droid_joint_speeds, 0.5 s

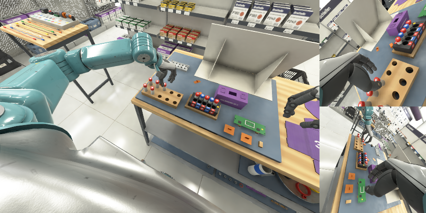R joints 63 56 -30 119 88 -88 -3, 444 -227 210, 0 0 -100, 57 82 0, 22, tips 15 28 124, 24 66 126, 7 65 125. L joints 71 54 -66 116 54 -69 40, 517 199 93, 0 0 -100, -94 34 0, 34, tips 15 -22 124, 24 -71 125, 7 -72 125. Torso joints 294. Base. Camera 137 34 477, 50 27 -82, 47 -88 0

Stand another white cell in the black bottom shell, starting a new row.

[0.00, 0.00, 0.00, 0.00, 0.00, 0.00, 0.00, 0.77, 0.000, 0.000, 0.000, 0.000, 0.000, 0.000, 0.000, 0.000, 0.000, -0.07, 0.04, -0.01, -0.02, -0.03, 0.08, -0.03, 0.64, 0.000, 0.000, 0.000, 0.000, 0.000, 0.000, 0.000, 0.000, 0.000, 0.000, 0.000, 0.000, 0.000]
